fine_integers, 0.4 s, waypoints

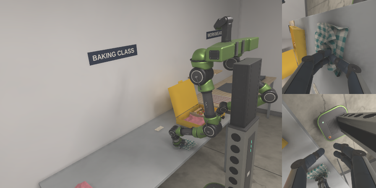R 170 -171 104, -9 25 -96, -94 31 17, 22, tips 0 -20 145, 12 20 146, -12 19 147. L 335 106 30, 9 -77 -64, -4 64 -77, 0, tips 0 8 145, 12 -2 146, -12 -4 146. Base. Camera -563 1288 1040, 72 -61 -32, -67 -74 -10
16972,-17138,10425,-17676,24792,3939,2204,0,-2004,14542,1152,1954,14647,-1151,1865,14676,33520,10622,3012,-1062,27859,-13079,0,0,802,14466,1152,-188,14599,-1151,-410,14620,0,0,0

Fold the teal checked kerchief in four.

17006,-17189,10408,-17647,24754,3924,2231,0,-1998,14546,1151,1958,14654,-1152,1855,14681,33524,10622,3016,-1064,27861,-13078,2336,0,2196,14584,1151,-2124,14629,-1152,-2100,14643,4,21,1
